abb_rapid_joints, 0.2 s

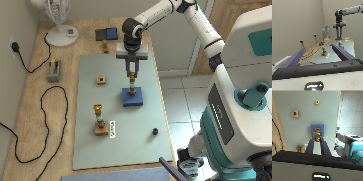R joints 140 56 -127 105 -64 90 140, 421 -310 210, 0 1 -100, -99 17 0, 24. L joints 1 44 22 134 -77 56 -30, 424 174 293, 56 -83 -7, -83 -55 -6, 128. Torso joints 380. Base. Camera 488 386 1015, -7 -60 -80, -99 11 1
T_ROB_R: MoveAbsJ [139.5,56.3,-126.8,104.9,-63.8,90.1,139.9], vmax, fine, tool0;
T_ROB_R: g_MoveTo 23.7;
T_ROB_L: MoveAbsJ [0.9,44.2,22.1,134.4,-77.3,56.1,-30.3], vmax, fine, tool0;
T_ROB_L: g_MoveTo 128.0;
Set_torso [380.2];
Set_base [0.0,0.0,0.0];

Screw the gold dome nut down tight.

T_ROB_R: MoveAbsJ [140.8,55.8,-128.3,104.9,-63.2,89.5,160.0], vmax, fine, tool0;
T_ROB_R: g_MoveTo 0.2;
T_ROB_L: MoveAbsJ [0.8,44.2,22.2,134.4,-77.3,56.1,-30.4], vmax, fine, tool0;
Set_base [-0.1,0.0,0.0];
